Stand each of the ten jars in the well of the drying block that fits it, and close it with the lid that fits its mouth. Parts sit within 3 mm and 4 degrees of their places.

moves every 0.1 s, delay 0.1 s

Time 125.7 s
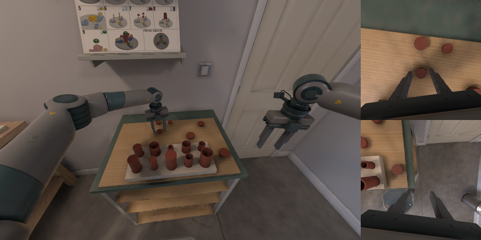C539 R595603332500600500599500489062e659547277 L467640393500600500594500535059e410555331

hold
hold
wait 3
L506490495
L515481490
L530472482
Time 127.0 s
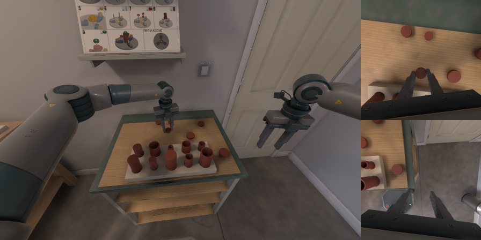C539 R595603332500600500599500489062e659547277 L487626381500600501594500535036e419545333

L553473466e536481504
L554474465
L555476466
L556480465
L556487465
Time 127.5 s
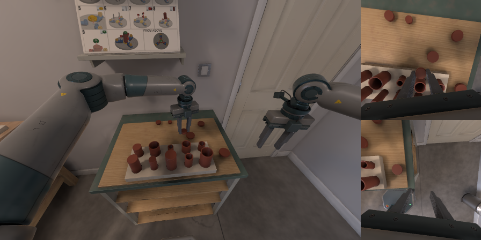C539 R595603332500600500599500489062e659547277 L511615367500600500594500535036e435537334

L552495467
L540508474
L526517483
L511516491
hold
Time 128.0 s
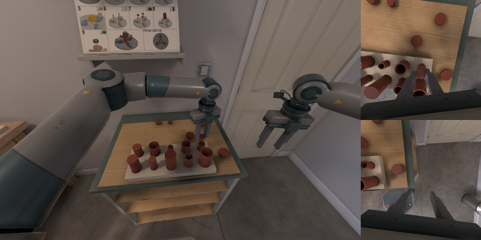C539 R595603332500600500599500489062e658547278 L529617355499600500594501535036e448538334

hold
L499499499
hold
L500500499
L499503499
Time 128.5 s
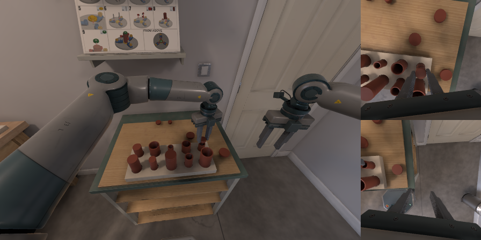C539 R595603332500600500599500489062e658547277 L530618355500600500594500535036e448539334

L498507499
L498510499
L498510498
L499509498
L499507499
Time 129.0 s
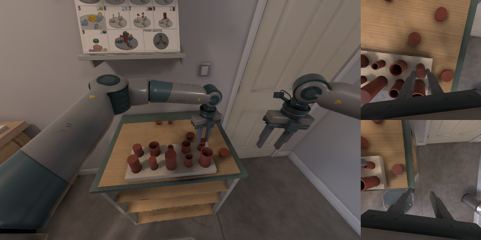C539 R595603332500600500599500489062e658547277 L530622355500600499594500535036e448541334

L499505499
L499504499
hold
hold
L499500499500500500517
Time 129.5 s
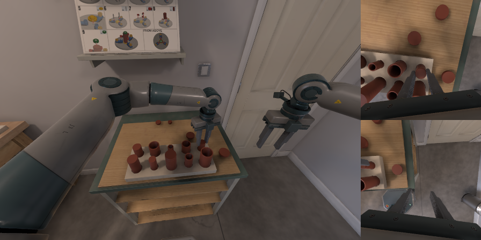C539 R595603332500600500599500489062e658547277 L530624355500600500594500535036e448542334

hold
hold
hold
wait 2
L498488500
L496479503501501500500
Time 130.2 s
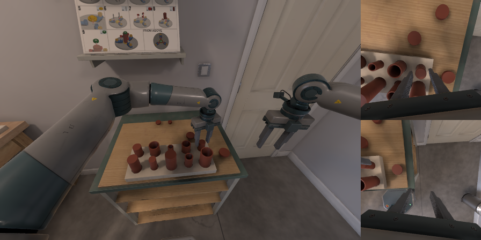C539 R595603332500600500599500489062e658547277 L530624355500600500594501535053e448542334

L488472514503501501500
L479475525504502501500
L470488537506502502500
L464501544507503502500
L461511547508503503500
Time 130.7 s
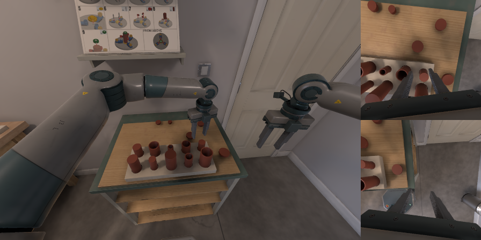C539 R595603332500600500599500489062e658547278 L522616365498600505595500533053e443537334

L461514548508503503500
L462515548508503503500
L461515548508503502500
L461516548508503502500e488511501
L461516548508503502500e489510500
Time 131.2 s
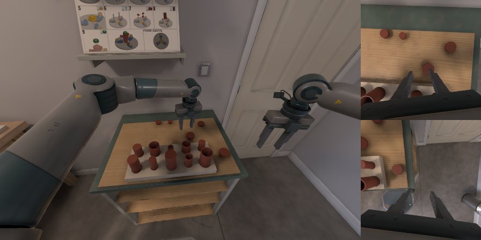C539 R595603332500600500599500489062e658547277 L506622387495599516596500528053e435542334

L462516548509503502500
L462516548509503502500
L463516546508503502500
L464517544508503502500
L469516537507502502500
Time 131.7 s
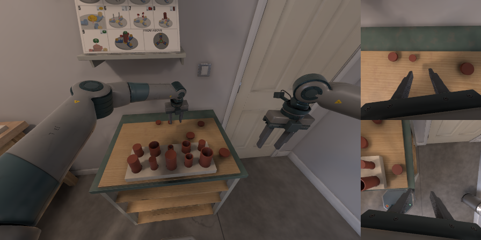C539 R595603332500600500599500489062e659547277 L490630408493596527597500524053e431547334

L477515527506501501500
L487509515
hold
hold
hold
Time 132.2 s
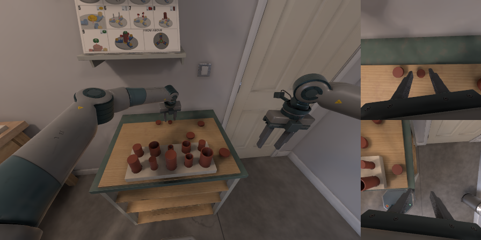C539 R595603332500600500599500489062e659547277 L483635418493594533598500522053e431551334

L499505498
L499511498
L499514498
L500510498
L500505498
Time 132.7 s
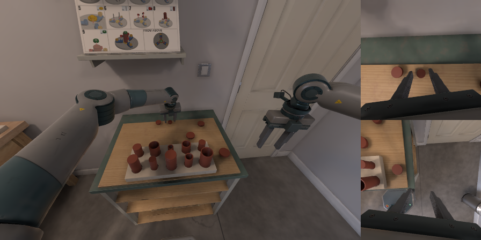C539 R595603332500600500599500489062e659547277 L483639418492594533597500522053e431554334

hold
hold
L499499499
hold
L499499499500501500475
hold
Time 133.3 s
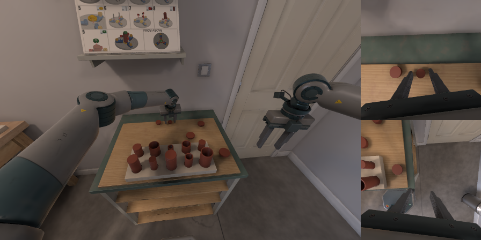C539 R595603332500600500599500489062e659547277 L483640417492594533597500522048e431554334

hold
hold
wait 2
L499490491
L500482481
L502474464
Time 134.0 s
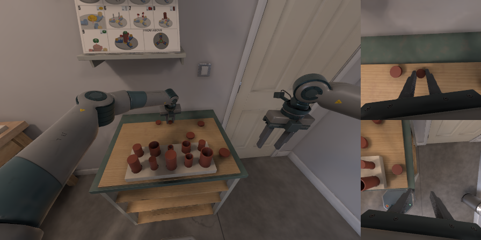C539 R595603332500600500599500489062e659547277 L483638415493594534598500521030e429552334

L503473449
L504474439
L504476436
L505477435
L505478434
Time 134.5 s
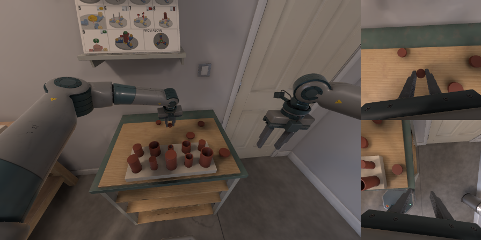C539 R595603332500600500599500488062e659547277 L485627391493594535598500521030e416539332

L505479433
L504480433e491478494
L504482433e496480495
L504485435e499482496
L503492444
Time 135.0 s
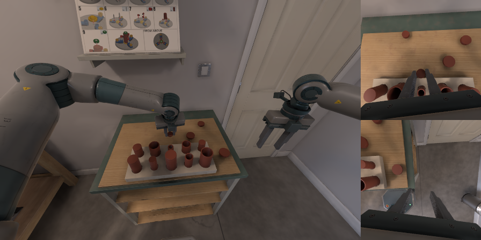C539 R595603332500600500599500489062e659547277 L487619363493594535598500521030e411530329

L503499457
L501502474
hold
hold
hold
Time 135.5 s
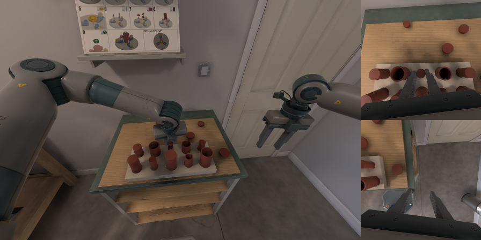C539 R595603332500600500599500489062e659547277 L488619352493594534598500521030e412529329

L500503497
L500508496
L500511497
L499511498
L499509499
L499508499
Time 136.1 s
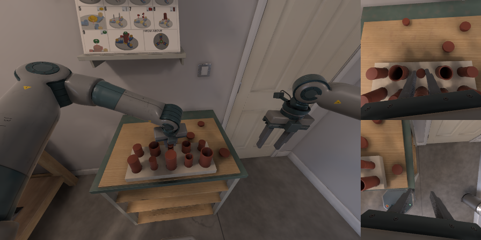C539 R595603332500600500599500489062e659547277 L488623351493594533598500521030e412532329

L499506499
L499504499
hold
hold
L499500498500500500517
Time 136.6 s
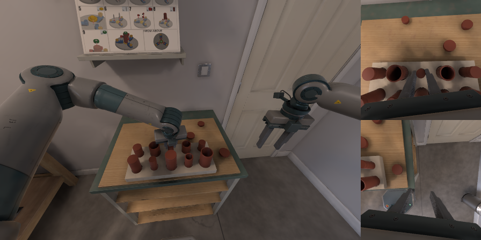C539 R595603332500600500599500489062e659547277 L488625351493594534598500521030e413533330

hold
hold
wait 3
L499487501
L498474505500500500515
L492463517
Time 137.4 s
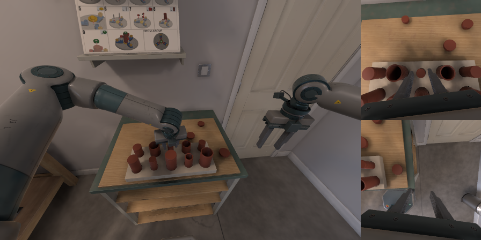C539 R595603332500600500599500489062e659547277 L488623351493594534598500521047e412531329

L486464530
L480477545e484492493
L476495554e486503496
L474511559
L474519560
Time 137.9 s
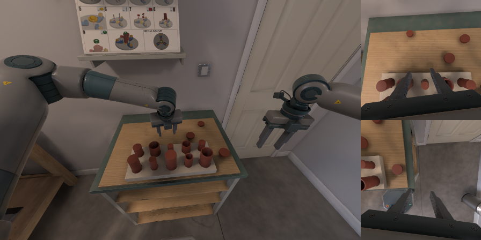C539 R595603332500600500599500489062e659547278 L481613368492594533598500522062e406528327

L475522559
L474523559
L474525558
L474525558
L475526557
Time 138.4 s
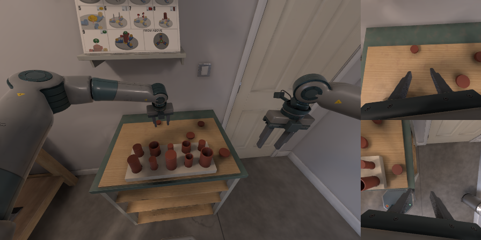C539 R595603332500600500599500489062e659547277 L471623395492594532598500522062e406539329

L476526556
L481525547
L485521535
L492513519
L496506507
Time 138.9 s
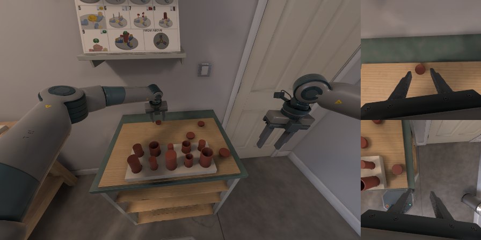C539 R595603332500600500599500489062e659547277 L462634416493594532598500521062e413550331

L499501501
hold
hold
hold
hold
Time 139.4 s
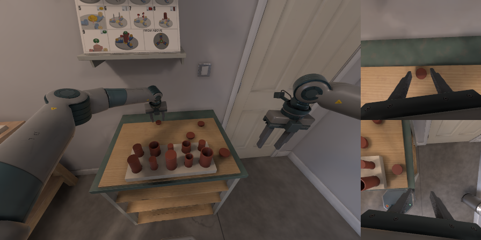C539 R595603332500600500599500489062e659547277 L462635417492594533598500521062e413550331

L499505498
L499511497
L499513497500499500500
L500510498
L500505499
hold
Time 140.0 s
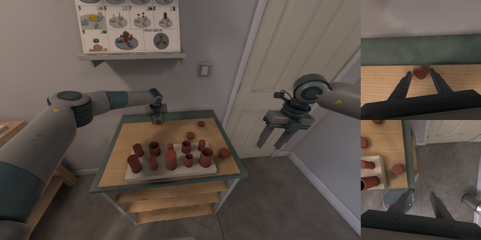C539 R595603332500600500599500489062e659547277 L462640417492594533598500522062e413553331

hold
hold
L499499499500500500475
hold
hold
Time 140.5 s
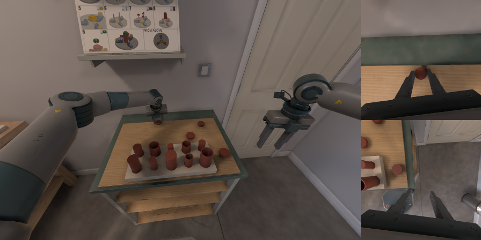C539 R595603332500600500599500489062e659547277 L462640417492594533597500522039e414553332

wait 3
L504492491
L509485482
L518478467e492479497
L524476456e493475497
L529476448
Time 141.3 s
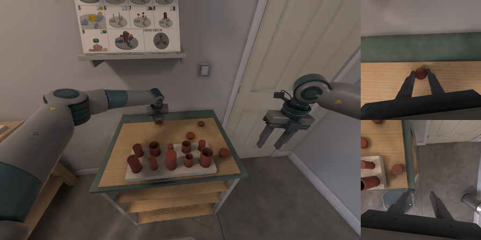C539 R595603332500600500599500489062e659547277 L466635410492594533597500522039e411546330

L530477446500500500500
L531479445
L531479445
L532479444
L532478444
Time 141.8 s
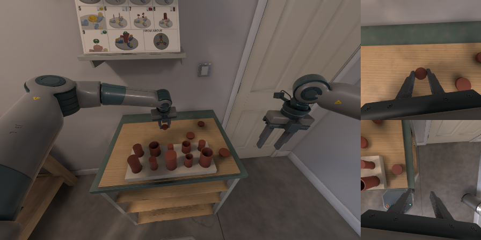C539 R595603332500600500599500489062e659547277 L479626387492594534597500522039e410537330

L532478444
L532478444e520479501
L532479444
L532479444
L532481444
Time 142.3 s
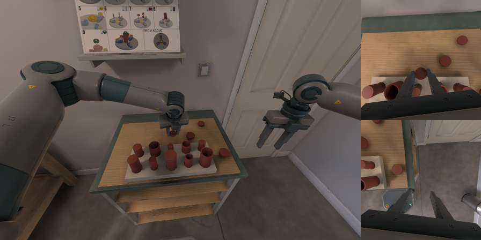C539 R595603332500600500599500489062e659547277 L493617363492594534597500522039e419528330

L532482444
L532486443
L531490445
L525500455
L518507468
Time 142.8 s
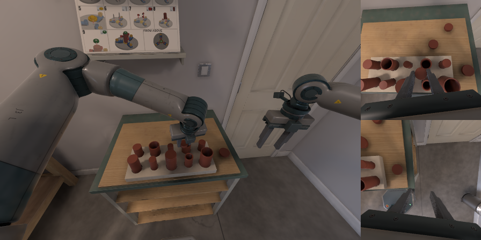C539 R595603332500600500599500489062e658547277 L507610339492594534597500522039e434522331

L509508482e515503502
hold
L500501497
hold
hold
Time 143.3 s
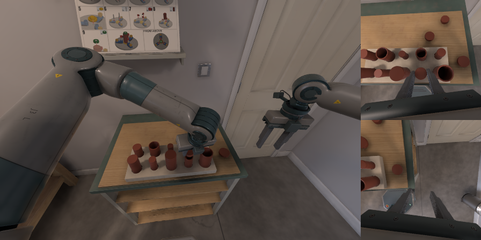C539 R595603332500600500599500489062e658547277 L511613332492594534597500522039e438523331

L499503498
L499508498
L499511498
L499510499
L499509499
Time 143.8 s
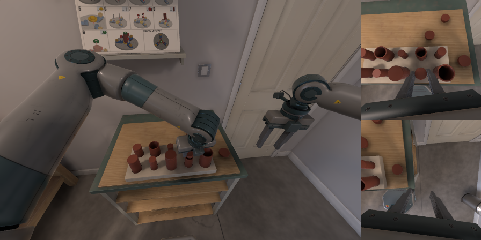C539 R595603332500600500599500489062e658547277 L511616332492594533598500522039e439526332

L499507499
L499506499
L499504499
hold
hold
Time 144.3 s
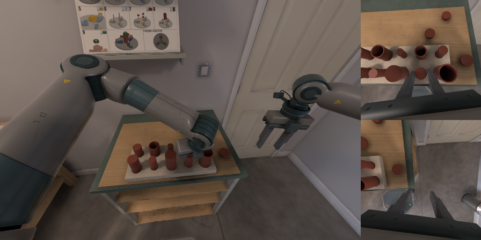C539 R595603332500600500599500489062e658547277 L511619332492594534597500522039e439527332

L499500498500500500517
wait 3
L499499499
hold
hold
R492505502 L497488499
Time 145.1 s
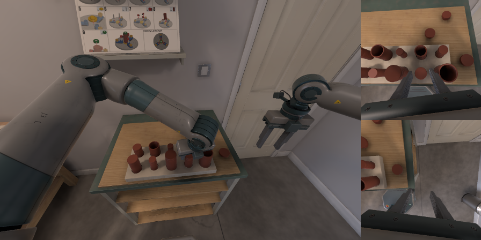C539 R595603332500600500599500489062e658547277 L511619332492594534597500522056e439528332

R485511506500501500518 L494476498
R474521512 L483463497499500499500
R466527517500502500500 L471458495498500499500
R461532519 L456461492496500499500
R459533520501502500500 L446469491496499499500e439481484
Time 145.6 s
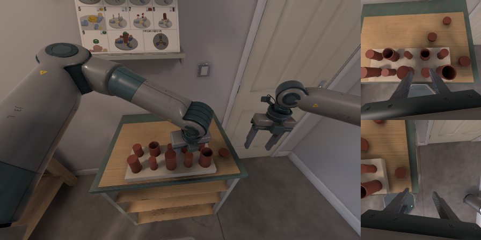C539 R584613338500600499599500487080e653548289 L502605331493595532598500522056e427519329

R459535520501502500500 L440480489495499499500e433489482
R459535520501502501500 L437487489495499499500e431496479
R461535520501502501500 L436494488495499499500e430503476
R463535519501502501500 L436498489495499499500
R470531515e475511529 L436501488495498499500
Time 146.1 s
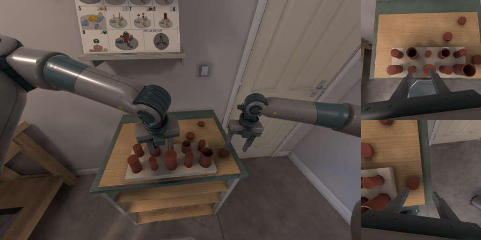C539 R568629347500600500599500484080e642554307 L476600327495597525597499523056e397516319

R478524510501501500500e481508521 L436501489495498499500
R488514505e490506511 L435502489495499499500
L435502488495499500500
L435502488494499500500
L436502489495499500500e442518446
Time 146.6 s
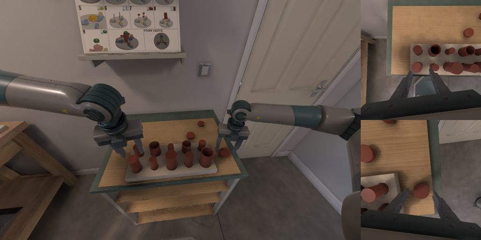C539 R562635350500600500598500483080e637556312 L447601323496598517597499525056e367523301

L436502489495499499500e447519442
L436502489495499499500e452519440
L436502489495498499500e458521440
L436502489495498499500e464520440
L436502489495499499500
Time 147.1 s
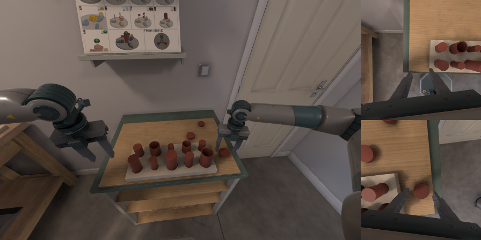C539 R563635351500600500599500483080e638556312 L419602319499600509596499527056e345532274

L436502489495499500500
L437502489495499500500
L439502490495499500500
L448502491496499500500
L460501492497499500500
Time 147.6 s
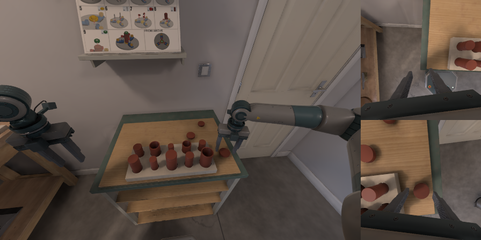C539 R563635351500600500599500483080e638556312 L392603315500600501596499528056e336541251

L477500495
hold
hold
hold
hold
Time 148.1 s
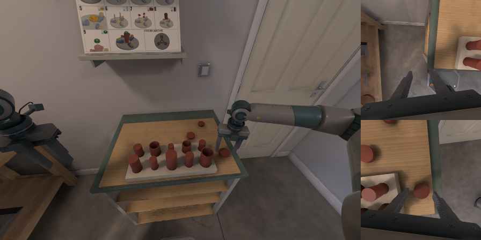C539 R563635351500600500599500483080e638556312 L386604314500600500596500529056e335543246

L500499499
hold
R501499499
R502499499
hold
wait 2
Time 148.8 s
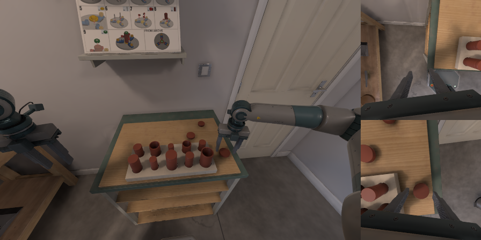C539 R563635351500600500599500483080e638556312 L386604314500600500596500529056e335543246

R501505499
R501511499
R501514499
R501511499
R501506499
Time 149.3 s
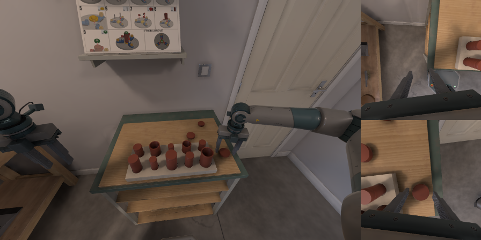C539 R563639351500600500599500483080e638558312 L386604314500600500596500529056e335543246

hold
hold
hold
R500499499500500500475
hold
hold
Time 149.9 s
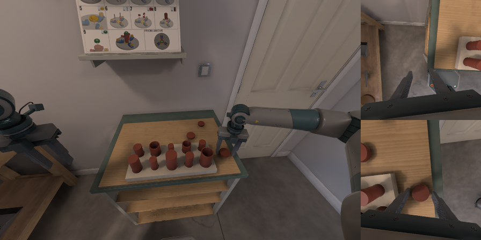C539 R563640351500600500599500483057e638558312 L386604314500600500596500529056e335543246

hold
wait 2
R500487499
R500474499
R498455498
R495444496
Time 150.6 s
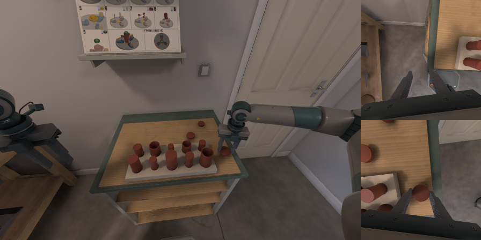C539 R563633351500600500598500483057e638555312 L386604314500600500596500529056e335543246

R486438491e493471507
R477441486e487469512
R465451479
R455462474
R448473470499500500500
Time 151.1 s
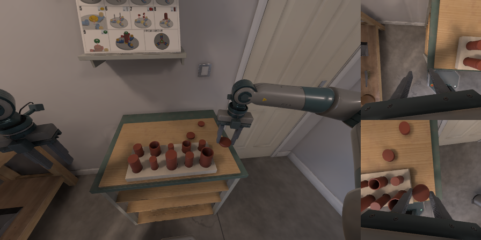C539 R552609345500600501598500483057e632543317 L386603314500600500596500529056e335543247

R447482469
R454492473e462489527
R465498478
R480501486
hold
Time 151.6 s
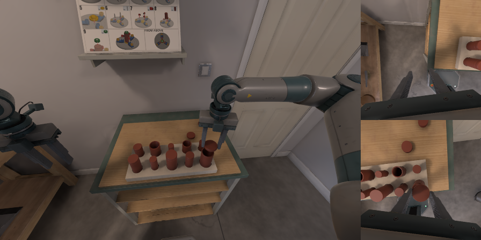C539 R533605334501600500599500483057e618538328 L386603314500600500596500529056e335543246

R499500498
hold
hold
hold
hold
R501505500
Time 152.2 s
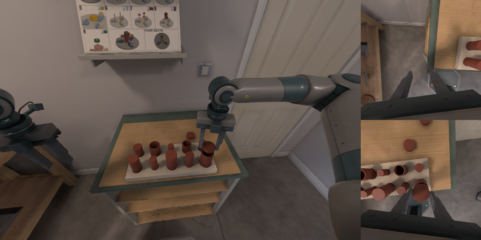C539 R532605334500600500598500483057e617539329 L386603314500600500596500529056e335543246

R502510500
R502514500
R502513500
R501512500
R501510499
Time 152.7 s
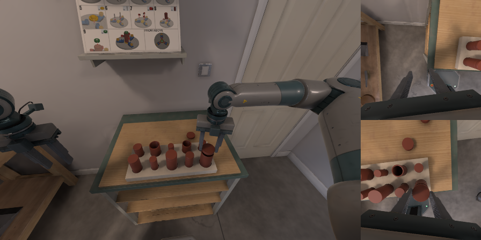C539 R533611334500600500598500483057e617542329 L386603314500600500596500529056e335543246

R501508499
R501506499
hold
hold
hold
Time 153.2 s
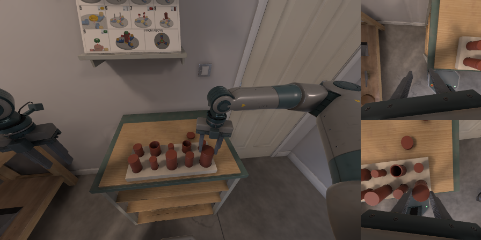C539 R533613334500600500598500483057e617544329 L386603314500600500596500529056e335543246

hold
hold
hold
R501500499
hold
hold
R501500499500500500517
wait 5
R501488501
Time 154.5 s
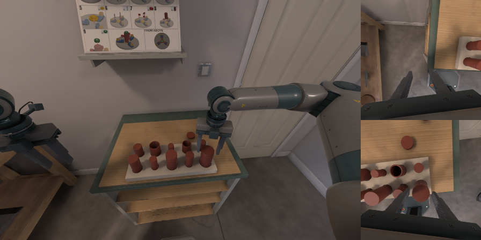C539 R533613334500600500598500483074e617544329 L386603314500600500596500529056e335543246

R502479506500500500497
R503475520
R504482535e498490500
R505497548
R505510556
